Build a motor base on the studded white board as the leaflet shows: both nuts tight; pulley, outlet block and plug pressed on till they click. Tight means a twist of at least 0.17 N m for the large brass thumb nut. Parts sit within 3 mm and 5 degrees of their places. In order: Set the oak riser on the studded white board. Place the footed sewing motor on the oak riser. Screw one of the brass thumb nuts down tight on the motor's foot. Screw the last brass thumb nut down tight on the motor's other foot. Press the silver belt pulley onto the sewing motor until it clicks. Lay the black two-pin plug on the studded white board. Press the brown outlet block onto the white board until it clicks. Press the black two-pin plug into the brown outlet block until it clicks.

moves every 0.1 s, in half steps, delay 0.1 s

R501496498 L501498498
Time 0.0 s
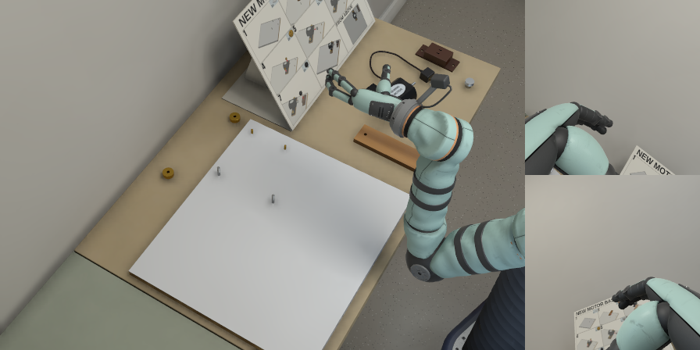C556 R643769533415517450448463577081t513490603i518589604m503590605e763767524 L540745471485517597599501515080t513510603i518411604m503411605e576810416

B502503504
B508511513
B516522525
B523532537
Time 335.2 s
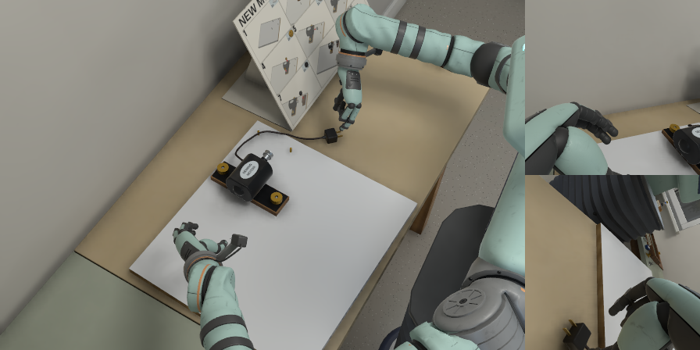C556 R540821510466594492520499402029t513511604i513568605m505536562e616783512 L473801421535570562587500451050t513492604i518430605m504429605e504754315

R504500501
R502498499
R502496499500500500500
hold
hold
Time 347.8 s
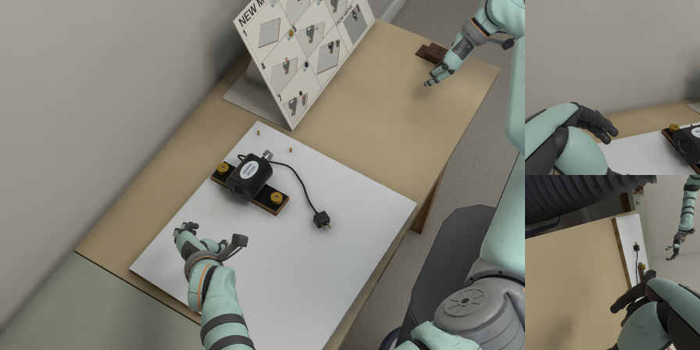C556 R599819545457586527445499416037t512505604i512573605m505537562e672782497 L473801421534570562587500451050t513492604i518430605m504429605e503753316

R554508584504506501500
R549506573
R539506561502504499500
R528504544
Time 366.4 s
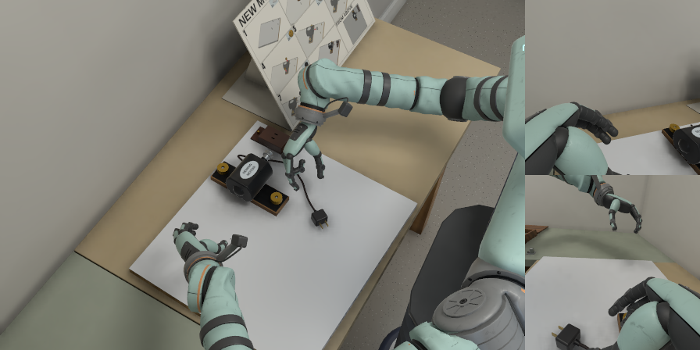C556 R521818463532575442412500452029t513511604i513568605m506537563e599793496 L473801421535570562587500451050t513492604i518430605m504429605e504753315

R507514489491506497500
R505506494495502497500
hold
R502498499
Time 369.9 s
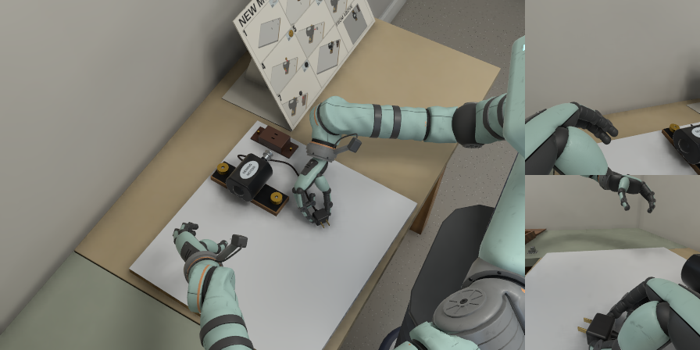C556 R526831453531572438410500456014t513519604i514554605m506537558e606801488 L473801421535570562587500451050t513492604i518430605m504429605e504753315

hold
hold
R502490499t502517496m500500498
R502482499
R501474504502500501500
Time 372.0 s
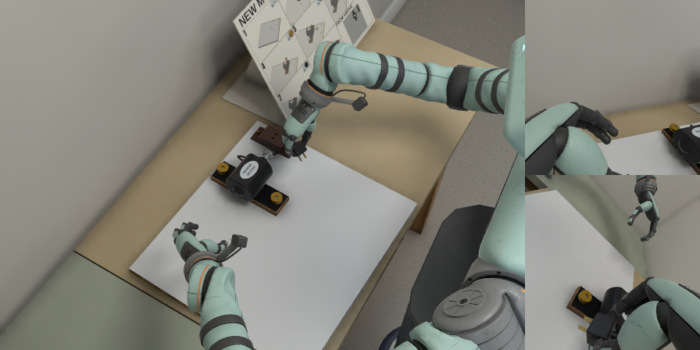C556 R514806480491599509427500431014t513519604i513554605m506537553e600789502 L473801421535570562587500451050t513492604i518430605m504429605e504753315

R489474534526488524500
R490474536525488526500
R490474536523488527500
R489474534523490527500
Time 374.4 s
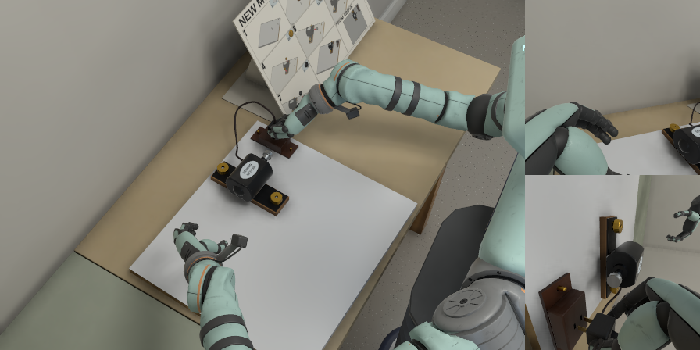C556 R504820501439568541445500416014t514519604i513554605m506537553e613801493 L473801421535570562587500451050t513492604i518430605m504429605e504753315

R502496499500500500500
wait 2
R502498499
hold
R502500501
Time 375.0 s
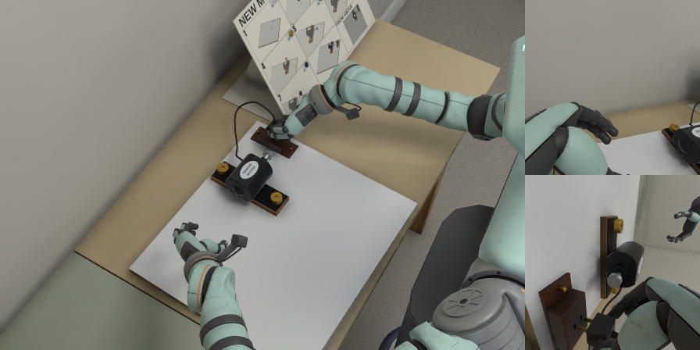C556 R504820501438567541445500416014t514519604i513554605m506537553e613801493 L473801421535570562587500451050t513492604i518430605m504429605e504753315

R502502501499500498500
R502504499
R502504499
R502504499
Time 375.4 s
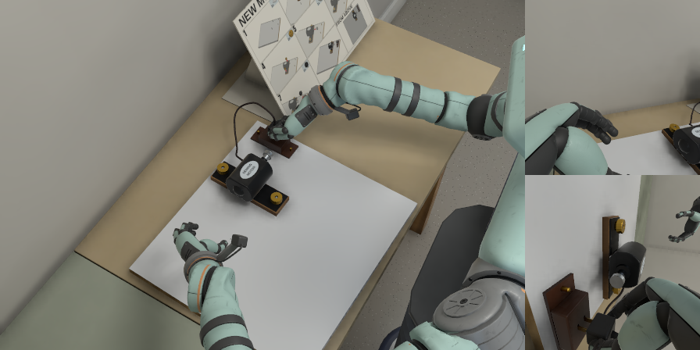C556 R504821501439568541445501416014t514519604i513554605m506537553e613801493 L473801421535570562587500451050t513492604i518430605m504429605e504753315

R502504499
hold
hold
hold
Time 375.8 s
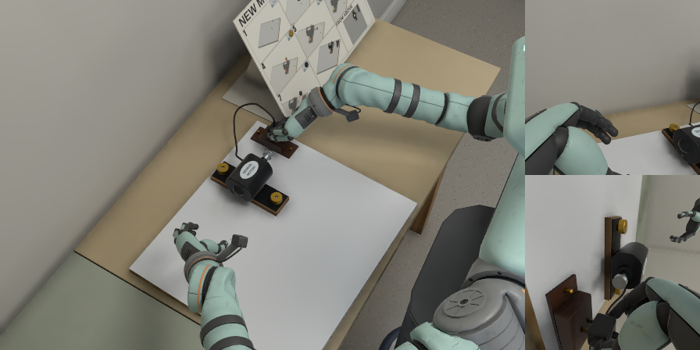C556 R504821501439568541445501416014t513519604i513554605m506537553e613801492 L473801421534570562587500451050t513492604i518430605m504429605e504753315

Rt504525491i504476490m500501500
Rt505531488i506471486
R502502501t505531487i506470485
Rt505532487i506469485m500500499
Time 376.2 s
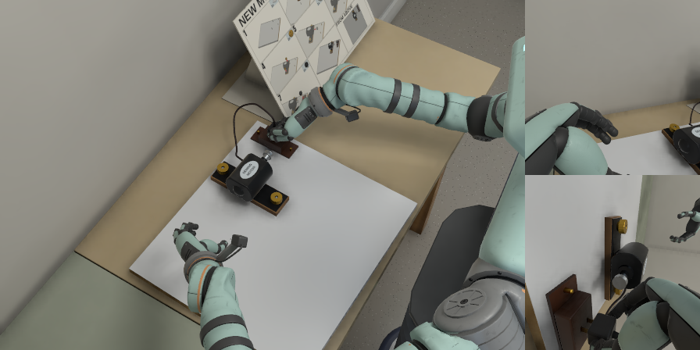C556 R504822501439568541445501416013t513520604i513554605m506538553e613801492 L473801421535570562587500451050t513492604i518430605m504429605e503753315

R502504499
R502508499
R502510501498502501500
R501510502
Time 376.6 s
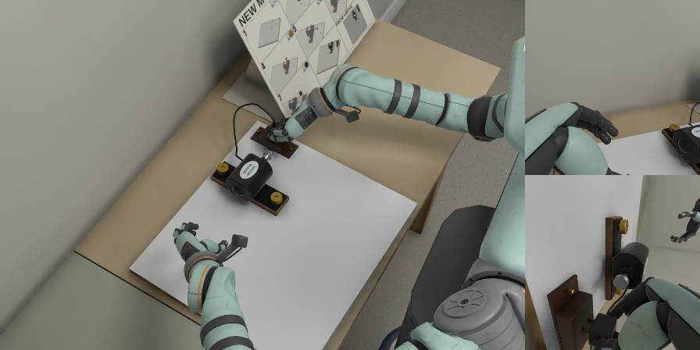C556 R505822501439568541445500416013t512521604i513554605m506538552e613801492 L473801421534570562587500451050t513492604i518430605m504429605e504753315

R501508502
R502506501500500500500
hold
hold
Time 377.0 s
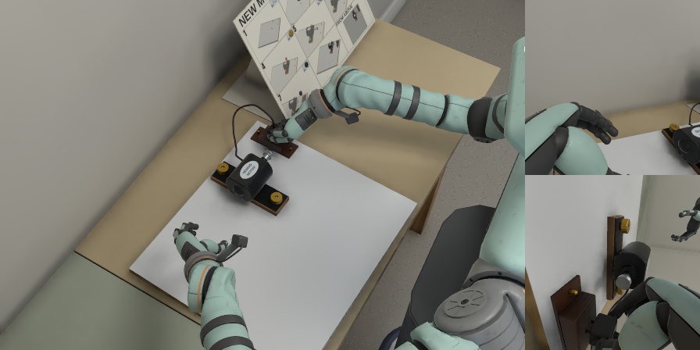C556 R504823501438568541445500417013t512521604i513554605m506538552e613802492 L473801421534570562587500451050t513492604i518430605m504429605e503753315

hold
R501498502500500500500
hold
hold
hold
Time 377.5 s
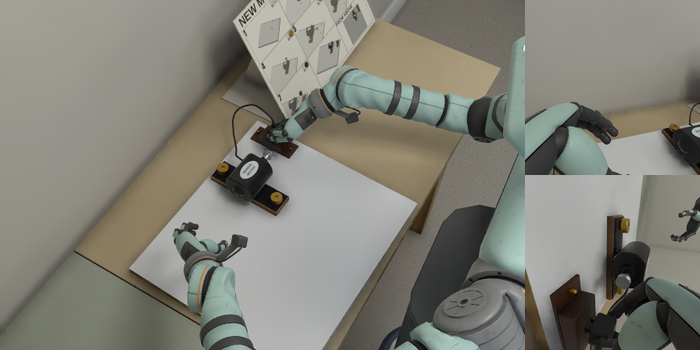C556 R504823501438567541445500417013t512521604i513554605m506538552e613802492 L473801421535570562587500451050t513492604i518430605m504429605e503753315

R504500499
R502496499
hold
hold
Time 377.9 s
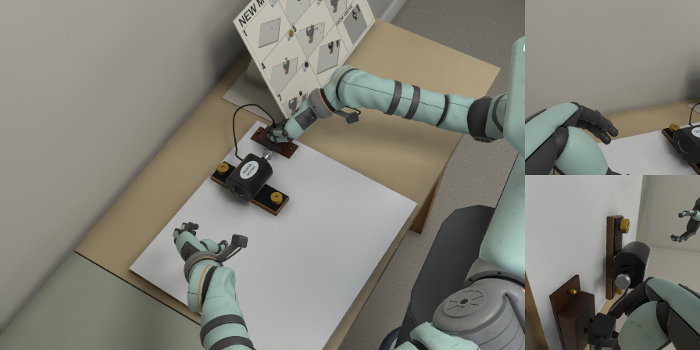C556 R504823501439568541445500417013t513520604i513554605m506538552e613802492 L473801421535570562587500451050t513492604i518430605m504429605e503753315

hold
R502498499t504526490i505474489
Rt501510498i501490497
Rt500499500i501500500
Rt500499500i500501500
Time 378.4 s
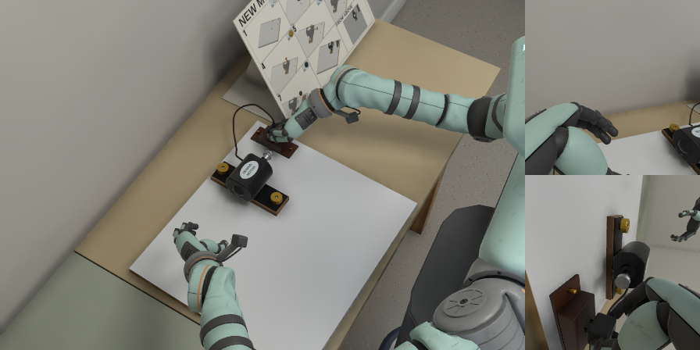C556 R504823501439568541445500417014t513520604i512555605m506538552e613801492 L473801421534570562587500451050t513492604i518430605m504429605e504753315

Rt500499500i500502500
Rt500499500i500502500
Rt500496500i500506500m500500501
Rt500492500i500509500m500499505
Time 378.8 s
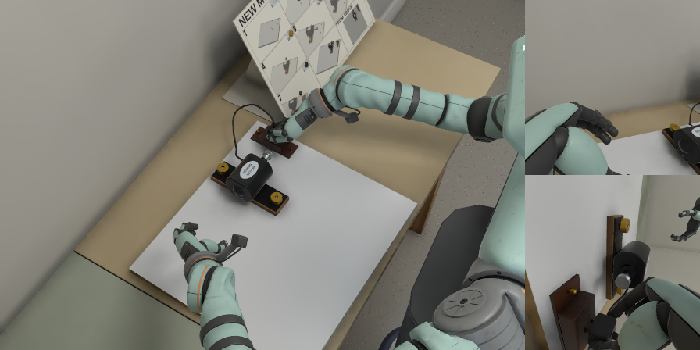C556 R504823501439568541445500417018t513517604i513558606m506538552e613802492 L473801421535570562587500451050t513492604i518430605m504429605e504753315

Rt500495500
Rt500498500m499500505
Rt500501500i500501500m499500505
Rm500500504
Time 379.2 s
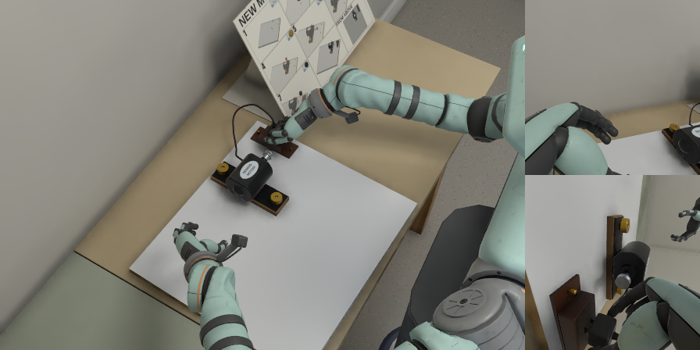C556 R504823501439568541445500417027t513512605i513566606m505537558e613802492 L473801421535570562587500451050t513492604i518430605m504429605e504753315

Rm500500503
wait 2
R502498499
R504498501
R504488501
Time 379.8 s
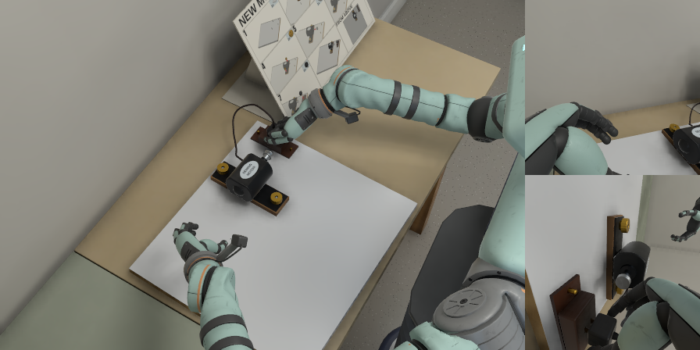C556 R504823501439568541445500417026t513513605i513566606m505537562e614802492 L473801421535570562587500451050t513492604i518430605m504429605e504753315

R502474499
R500472500496500495500
R500476500490500488500
R501482502486500481500
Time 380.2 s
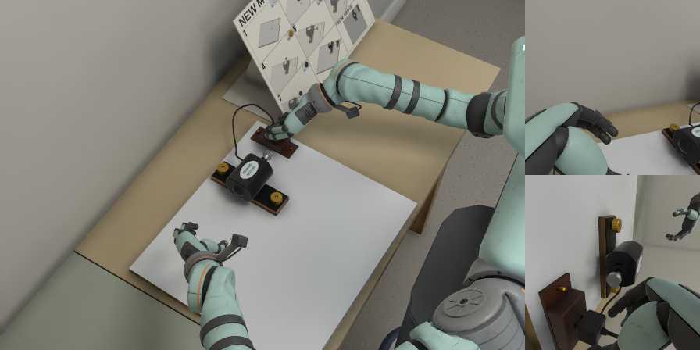C556 R504818501442572538445499417026t513513605i513566606m505537562e612799495 L473801421534570562587500451050t513492604i518430605m504429605e504753315

R499486504484500474500
R499488502483500472500
R501488502481500472500
R501488502481500472500
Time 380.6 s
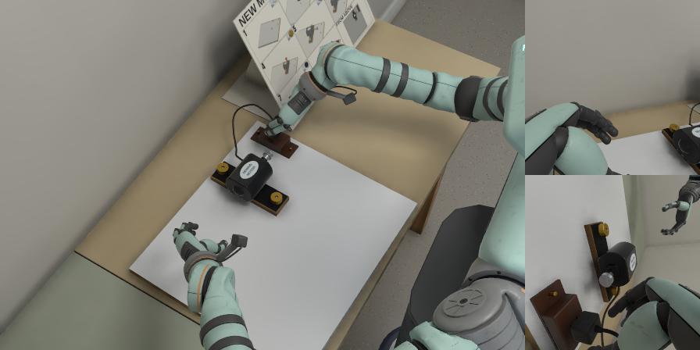C556 R505817502458586528444500417026t513513605i513566606m505537562e604792501 L473801421535570562587500451050t513492604i518430605m504429605e504753315

R501490504482500474500
R501490502485500477500
R501492502491500484500
R500494500495500491500
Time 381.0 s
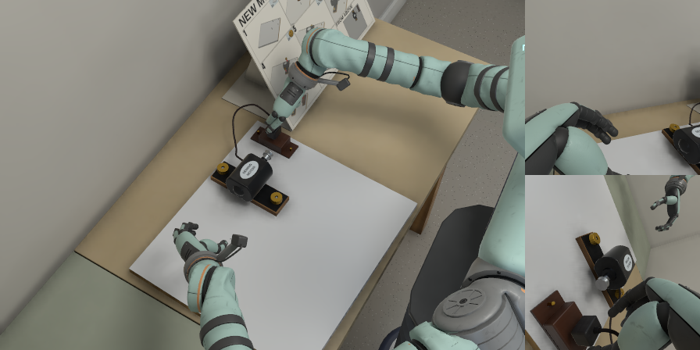C556 R505816502473595518444500417026t513513605i513566606m505537562e598786503 L473801421535570562587500451050t513492604i518430605m504429605e504753315

hold
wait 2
Rt500505500i500494500
Rt500511500i500488500
Rt500512500i501486500
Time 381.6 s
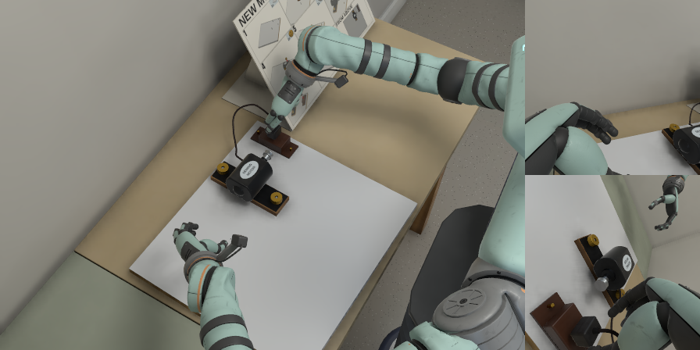C556 R505816502475595518444501417024t513514605i513565606m505537562e597785504 L473801421535570562587500451050t513492604i518430605m504429605e504753315

Rt500511500i500493500
Rt500504500i500494500
Rt500504500
Rt500503499i501494498
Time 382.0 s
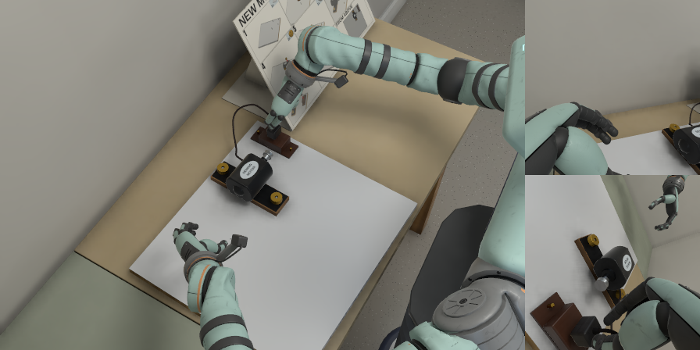C556 R505816502475595518444501417006t513526605i513552606m505537562e597785504 L473801421535570562587500451050t513492604i518430605m504429605e504753315

Rt500503500i500499499
hold
hold
hold
hold
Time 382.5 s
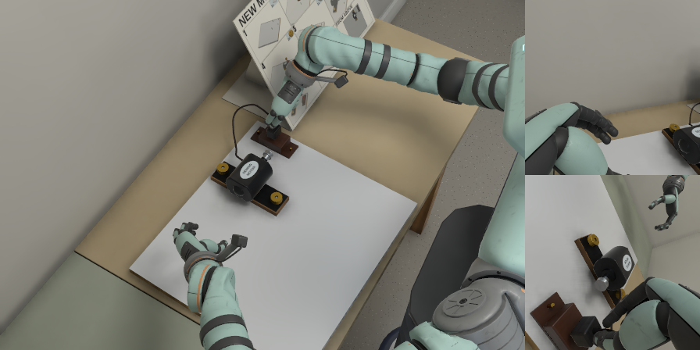C556 R505816502475595518444501417001t513529605i513549605m505537562e597785504 L473801421535570562587500451050t513492604i518430605m504429605e504753315

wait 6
R502500499
R502506499
R504510499498498501500
R504512499
R502512499501500502500
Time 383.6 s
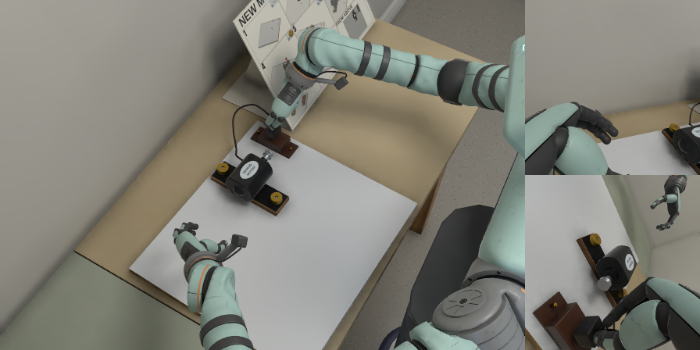C556 R505818502474595517445500416001t513529605i513549605m505537562e597786503 L473801421535570562587500451050t513492604i518430605m504429605e504753315

R502514499
R502518501
R501520504
R501522504
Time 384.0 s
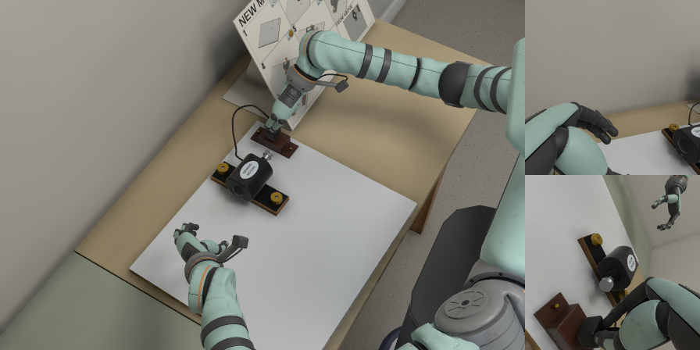C556 R505818501473595517445499417001t512530605i513550605m505537562e597787502 L473800421534570562587500451050t513492604i518430605m504429605e504753315

Rt501499500i500499501
hold
hold
hold
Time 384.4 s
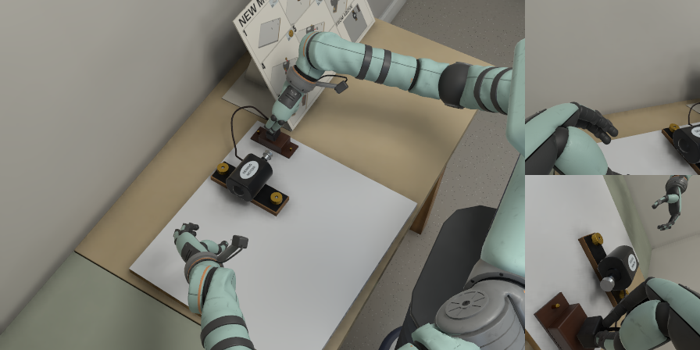C556 R505819501473595517445499417002t512529604i513549606m505537562e597787502 L473801421534570562587500451050t513492604i518430605m504429605e503753316

Rt501500500
Ri500501500
hold
R502518506i500502500
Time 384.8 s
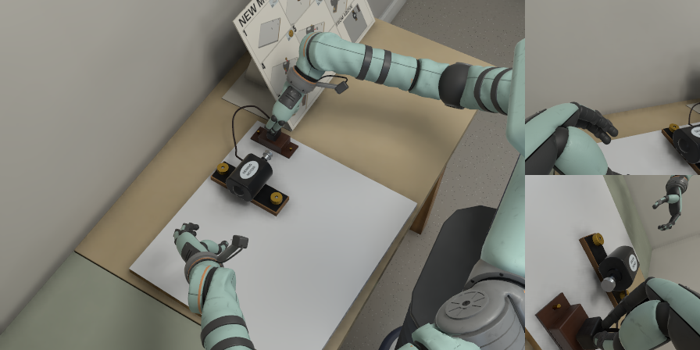C556 R505819501473595517445499416002t513528605i513548605m505537562e597787502 L473801421534570562587500451050t513492604i518430605m504429605e503753316

R501520504
R501522504t501502500i500503501
hold
R504522505t501503499i500504501
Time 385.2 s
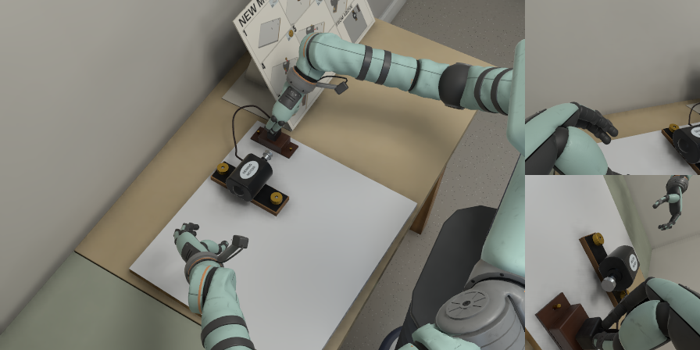C556 R505819501472595517445499417003t513527605i514548605m505537562e597787502 L473801421534570562587500451050t513492604i518430605m504429605e503753316

Rt501504499i499505501
hold
Ri499505502
R501520504t501497499i499512502
R501514504i499513502e495506491
R501504504t501496499i499514501
R501492502t500496500i499515502
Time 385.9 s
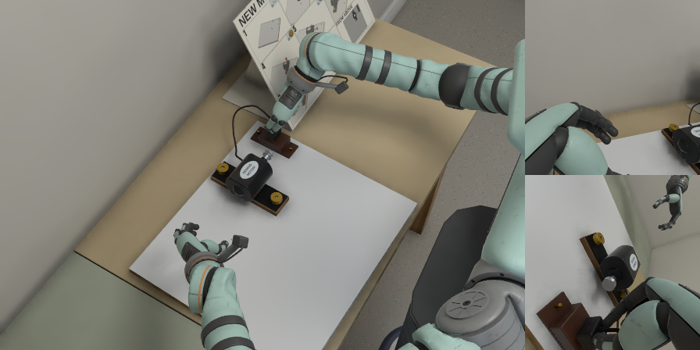C556 R505819502473595517445499416005t513526604i513550604m505537562e597787502 L473801421534570562587500451050t513492604i518430605m504429605e503753316

R500482500
R501476498t499499501i499502501
R505480496i500494500
Ri500493499
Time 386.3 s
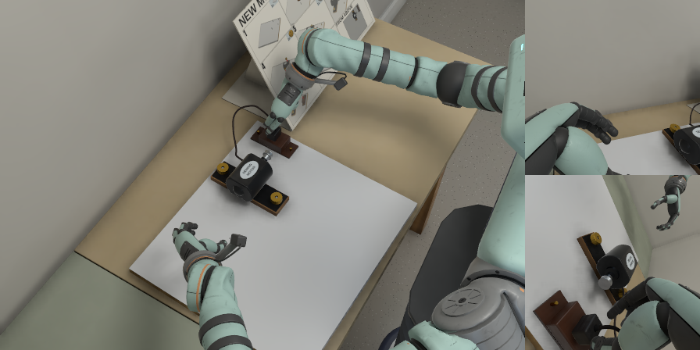C556 R504817502474595517445500417014t513523604i512562606m505537562e597786503 L473801421535570562587500451050t513492604i518430605m504429605e504753315

R502496499
Ri500497499
hold
Ri500499500
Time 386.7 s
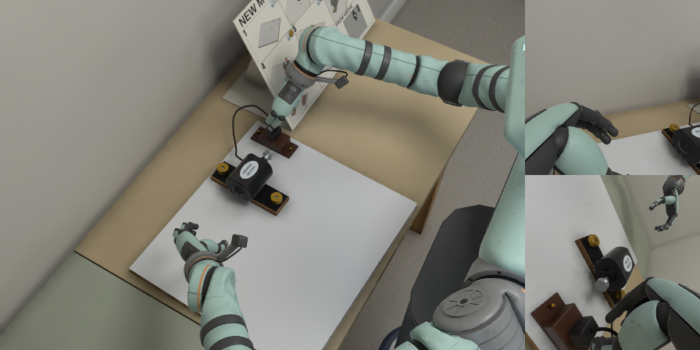C556 R505816502474595517445500417011t513523605i513556605m505537562e597786503 L473801421534570562587500451050t513492604i518430605m504429605e504753315

hold
hold
R506490498t500498500i500502500
R508482498t500492500i500508500
R513474494t500487500i500513500
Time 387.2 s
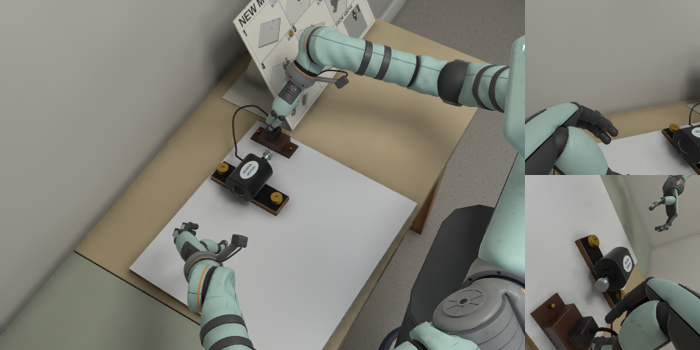C556 R505815502474595517445500417013t513522605i513557605m505537562e598786504 L473801421535570562587500451050t513492604i518430605m504429605e504753315

R522466491t500488500i500512500
R538460487
R550456485
R562454483
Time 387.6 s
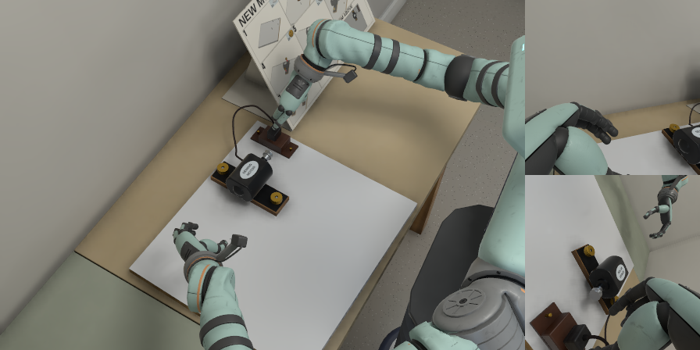C556 R511808499474595518445500417031t513509605i513570605m505537562e604785508 L473801421535570562587500451050t513492604i518430605m504429605e504753315

R570456481
R565462480e547496517
R556470485
R541478490
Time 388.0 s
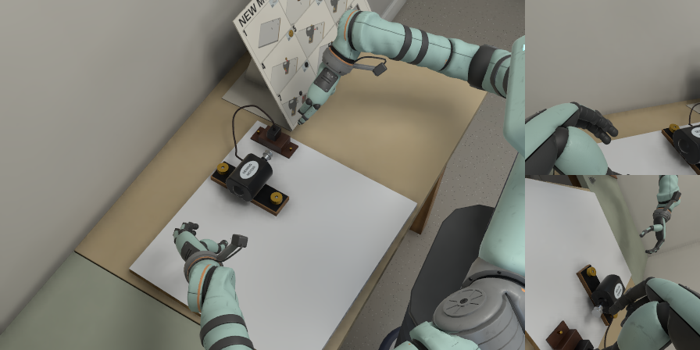C556 R525799496473595518445500417032t513508605i513570605m505537562e615783512 L473801421535570562587500451050t513492604i518430605m504429605e503753315

R527484492
R515490495
hold
hold
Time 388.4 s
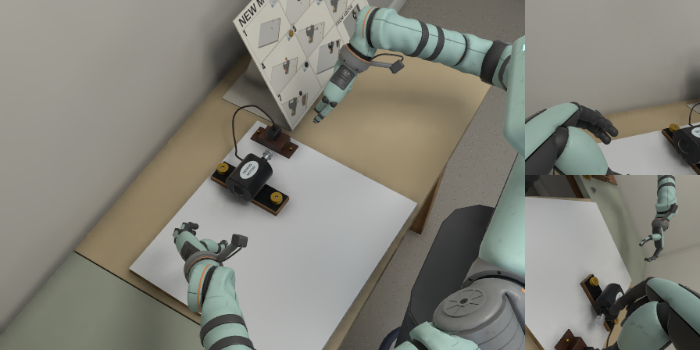C556 R530796494474595517445500417032t513508605i513570605m505537562e618782513 L473801421535570562587500451050t513492604i518430605m504429605e503753315

hold
hold
hold
hold
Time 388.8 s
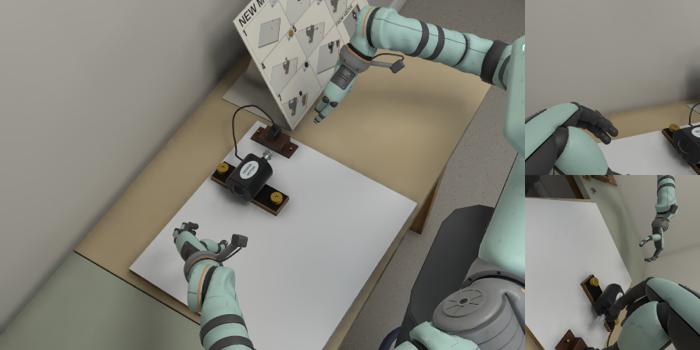C556 R530797494474595517445500417032t513508605i513570605m505537562e618782513 L473801421535570562587500451050t513492604i518430605m504429605e503753315

hold
hold
hold
hold
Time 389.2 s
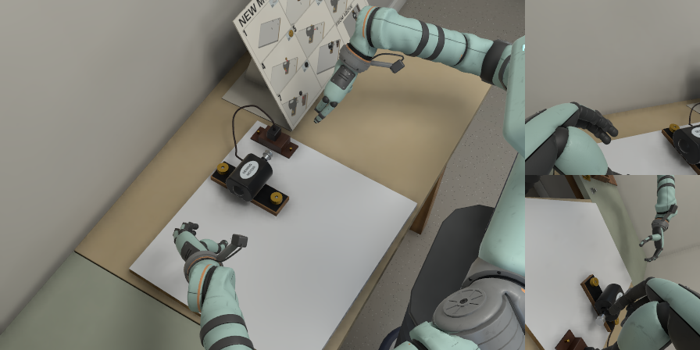C556 R530797494474595517445500417032t513508605i513570605m505537562e618782513 L473801421535570562587500451050t513492604i518430605m504429605e503753315

done
